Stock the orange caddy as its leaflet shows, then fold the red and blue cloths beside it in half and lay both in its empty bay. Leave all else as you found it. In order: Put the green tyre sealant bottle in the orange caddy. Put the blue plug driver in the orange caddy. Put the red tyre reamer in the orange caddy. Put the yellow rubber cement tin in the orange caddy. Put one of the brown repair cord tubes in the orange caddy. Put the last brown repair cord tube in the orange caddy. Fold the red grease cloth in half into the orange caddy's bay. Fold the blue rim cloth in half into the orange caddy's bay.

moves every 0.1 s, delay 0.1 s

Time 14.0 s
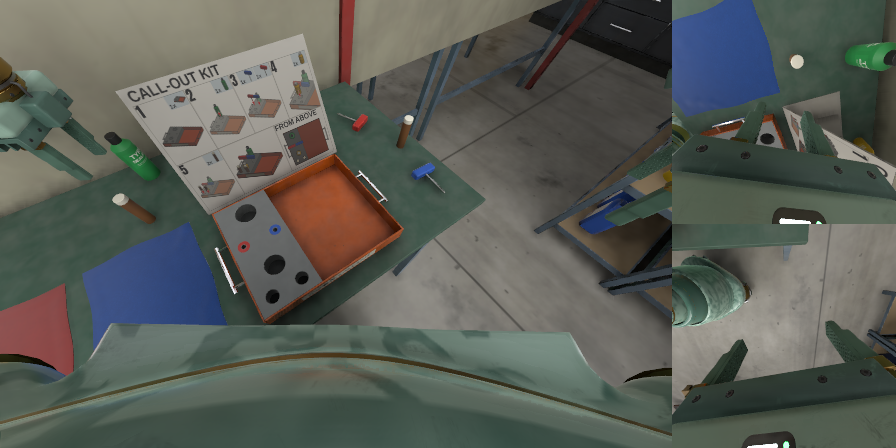C562 R610570304500600500572500570110e635527237 L387574324500600500493500600049e363548262 E501562

E501499
E517488
E545468
E579444
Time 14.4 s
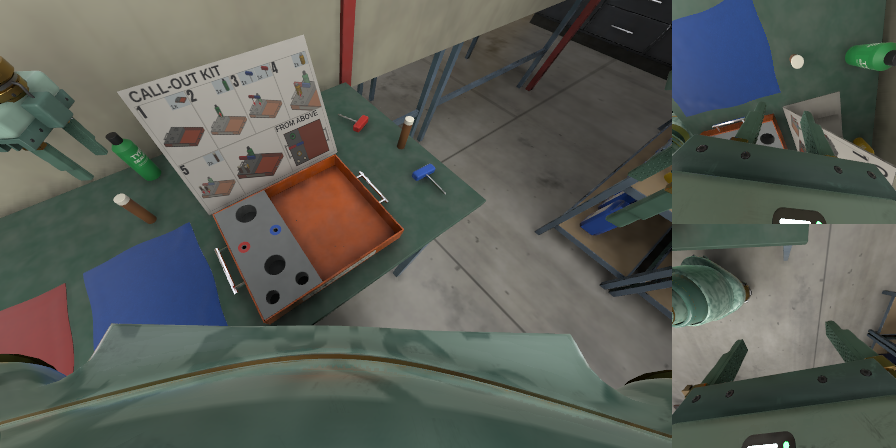C561 R611570300500600500574500567110e635528233 L390575327500600500496500600049e364548266 E503561

E603428
E609424
E593435
E560457
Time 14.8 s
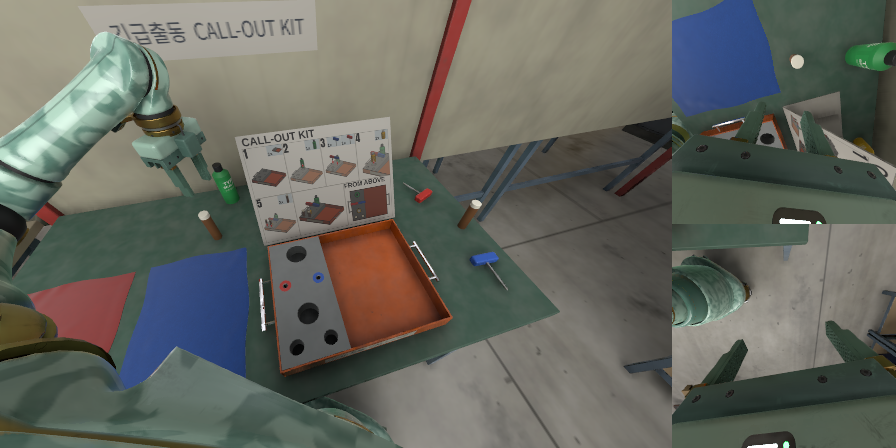C545 R627574245500600500594500533110e622532174 L434579357500600500535500594049e386553310 E526544

hold
hold
hold
hold
